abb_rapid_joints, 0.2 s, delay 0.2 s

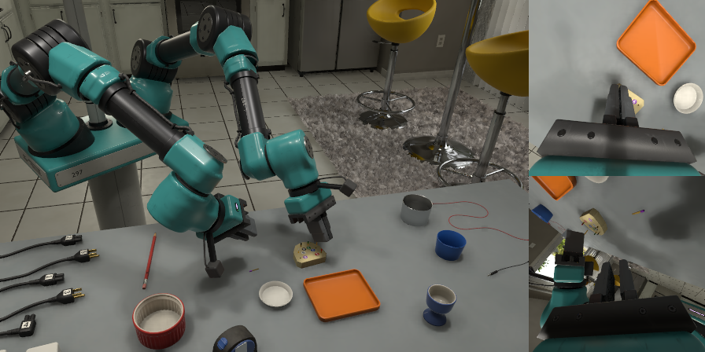R joints -5 60 61 34 55 27, 785 -61 894, 9 75 -66, -62 -47 -62, 12. L joints -13 66 69 -57 31 57, 878 70 861, 50 3 -87, 4 -100 -1, 1. Camera 1306 -514 1451, -61 59 -53, 69 72 1
T_ROB_R: MoveAbsJ [-5.3,60.4,60.6,34.4,55.3,26.5], vmax, fine, tool0;
T_ROB_R: g_MoveTo 11.8;
T_ROB_L: MoveAbsJ [-13.3,65.8,69.0,-56.6,30.8,56.6], vmax, fine, tool0;
T_ROB_L: g_MoveTo 0.9;

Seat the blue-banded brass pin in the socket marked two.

T_ROB_R: MoveAbsJ [-5.4,60.4,60.6,34.4,55.4,26.6], vmax, fine, tool0;
T_ROB_L: MoveAbsJ [-13.1,65.8,69.4,-56.3,30.0,56.1], vmax, fine, tool0;
T_ROB_L: g_MoveTo 0.0;
